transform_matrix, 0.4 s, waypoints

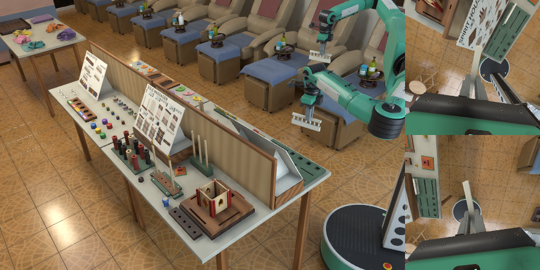R 449 -361 1320, 1 0 -100, -30 -95 0, 11. L 446 363 1316, 0 0 -100, -30 -96 0, 11. Base. Camera 381 1742 2166, 31 -76 -57, -94 -34 -7
right matrix: 0.954 -0.299 0.006 0.449 -0.299 -0.954 -0.003 -0.361 0.007 0.001 -1.000 1.320; gripper: 0.011
left matrix: 0.955 -0.296 0.003 0.446 -0.296 -0.955 -0.002 0.363 0.003 0.001 -1.000 1.316; gripper: 0.011
base: 0.000 0.000 0.000

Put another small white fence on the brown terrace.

right matrix: 0.954 -0.300 0.005 0.450 -0.300 -0.954 0.000 -0.361 0.004 -0.001 -1.000 1.319; gripper: 0.006
left matrix: 0.955 -0.296 0.003 0.447 -0.296 -0.955 -0.001 0.363 0.003 0.000 -1.000 1.316; gripper: 0.007
base: -0.058 0.087 -0.010
